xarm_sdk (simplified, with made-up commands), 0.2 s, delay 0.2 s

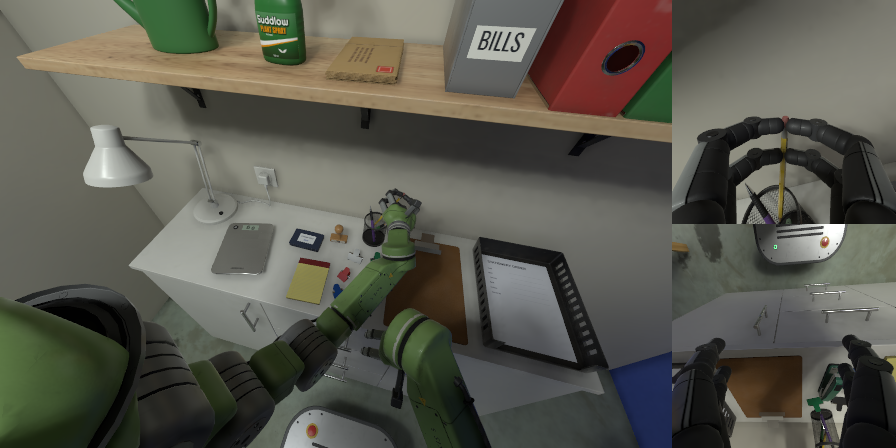R 305 -72 110, 23 -5 -97, 4 100 -4, 126, tips 18 -74 147, 18 74 147, -18 74 147, -18 -74 147. L 747 -18 180, 99 7 -12, 1 -90 -44, 1, tips 18 9 130, 18 -8 131, -18 -8 131, -18 9 130. Camera 108 20 729, 65 17 -74, 26 -97 0
right.set_servo_cartesian([304.8, -72.1, 109.7, -177.8, 13.7, 178.1])
right.set_gripper_position(850)
right.move_thumb(18.4, -73.8, 146.7)
right.move_index(18.4, 73.6, 146.7)
right.move_middle(-18.4, 73.6, 146.7)
right.move_ring(-18.4, -73.7, 146.7)
left.set_servo_cartesian([747.1, -17.8, 179.5, -105.5, -63.0, -72.2])
left.set_gripper_position(7)
left.move_thumb(18.4, 9.2, 130.2)
left.move_index(18.4, -7.8, 130.7)
left.move_middle(-18.4, -8.1, 130.6)
left.move_ring(-18.4, 8.6, 130.5)

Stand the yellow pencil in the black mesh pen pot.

right.set_servo_cartesian([305.0, -72.2, 109.6, -177.7, 13.7, 178.1])
left.set_servo_cartesian([742.0, 1.5, 142.4, -105.4, -63.0, -72.2])
left.set_gripper_position(1)
left.move_thumb(18.4, 3.6, 127.1)
left.move_index(18.4, 2.7, 124.2)
left.move_middle(-18.4, 2.3, 124.2)
left.move_ring(-18.4, -1.8, 125.0)
